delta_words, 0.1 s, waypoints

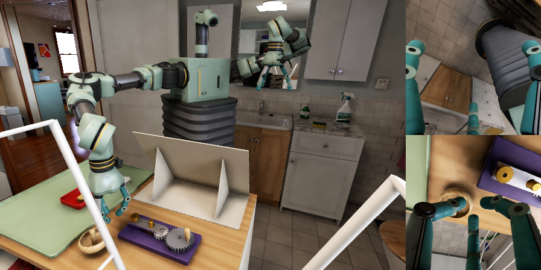R -256 427 502, 1 100 0, 84 0 -55, 25, tips 0 -21 146, 18 10 146, -17 10 145. L 306 120 992, 0 100 0, -78 0 -62, 142, tips 0 82 147, 71 -41 147, -71 -41 147. Base. Camera 526, 1 34 94, 100 -2 0

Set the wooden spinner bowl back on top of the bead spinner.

R left 30 near 22 cw 1 open 3t500499502i502501501m498501502 L right 0 tipaway 0 B500500500
